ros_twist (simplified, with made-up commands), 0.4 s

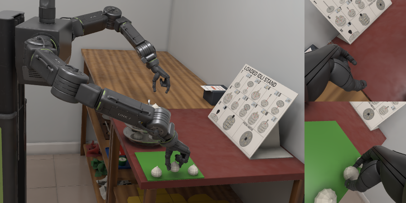R 591 -423 39, 0 0 -100, 83 55 0, 19, tips 13 16 104, 12 59 105, 6 37 59, -8 34 53, -18 33 48. L 543 178 105, -2 -24 -97, -100 9 0, 27, tips 13 -12 104, 13 -66 105, 5 -36 63, -8 -34 56, -18 -33 50. Base. Camera 463 -1672 703, 2 94 -33, 100 1 9

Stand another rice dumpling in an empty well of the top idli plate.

right_twist: {linear: {x: -0.088, y: 0.139, z: 0.147}, angular: {x: 0.00, y: 0.02, z: -0.09}}
right_gripper: {position: 0.003}
right_thumb: {thumb_x: 0.000, thumb_y: 0.003, thumb_z: 0.000}
right_index: {index_x: 0.000, index_y: 0.000, index_z: 0.000}
right_middle: {middle_x: 0.000, middle_y: 0.000, middle_z: -0.002}
right_ring: {ring_x: 0.000, ring_y: 0.000, ring_z: -0.002}
right_little: {little_x: 0.000, little_y: 0.000, little_z: -0.003}
left_twist: {linear: {x: 0.000, y: 0.000, z: 0.000}, angular: {x: 0.00, y: 0.00, z: 0.00}}
left_gripper: {position: 0.027}
left_thumb: {thumb_x: 0.000, thumb_y: 0.000, thumb_z: 0.000}
left_index: {index_x: 0.000, index_y: 0.000, index_z: 0.000}
left_middle: {middle_x: 0.000, middle_y: 0.000, middle_z: 0.000}
left_ring: {ring_x: 0.000, ring_y: 0.000, ring_z: 0.000}
left_little: {little_x: 0.000, little_y: 0.000, little_z: 0.000}
cmd_vel: {linear: {x: 0.000, y: 0.000}, angular: {z: 0.000}}
